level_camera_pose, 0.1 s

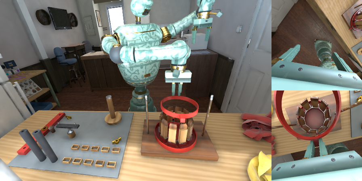R 174 320 525, -3 100 -9, -99 -2 16, 15. L 404 116 835, 0 100 0, -89 0 -45, 110. Base. Camera 543, -4 47 88, 100 9 0
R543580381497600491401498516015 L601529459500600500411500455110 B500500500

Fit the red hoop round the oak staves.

R544586381497600491401499516000
